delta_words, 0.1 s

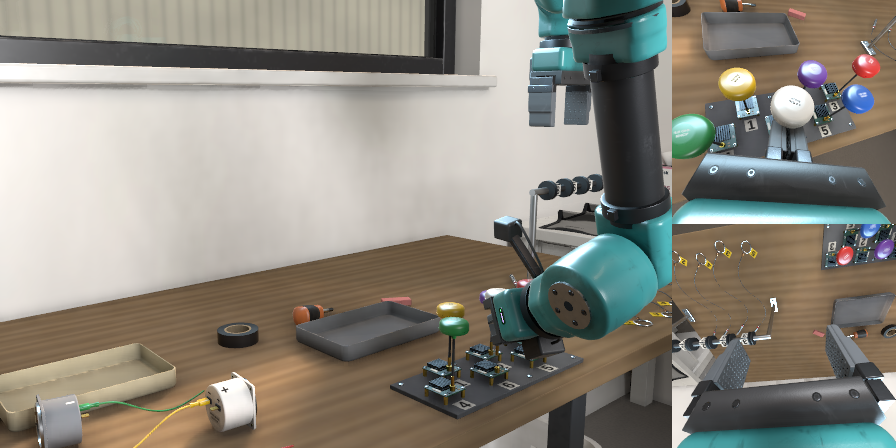R 347 29 1062, 0 100 0, -73 0 -68, 94. L 203 277 796, -27 50 82, 95 0 31, 2. Camera 357, 0 18 98, 100 1 0

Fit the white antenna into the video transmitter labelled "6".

R right 0 L down 2 away 1 tipaway 0 close 2
